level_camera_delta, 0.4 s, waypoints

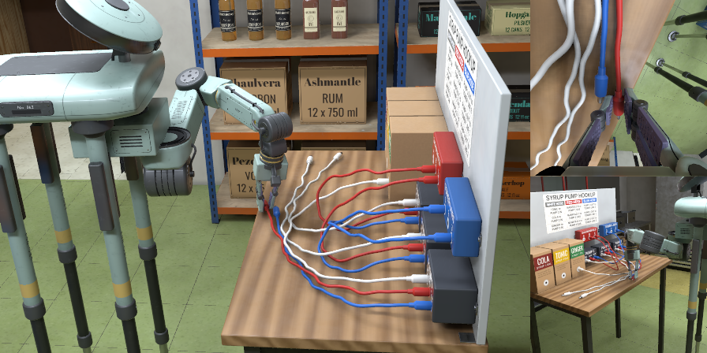R -44 857 1662, -15 97 19, -98 -11 -19, 18. Base. Camera 889, -2 42 91, 100 5 0

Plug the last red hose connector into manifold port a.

R542356471499544497482 B500500500
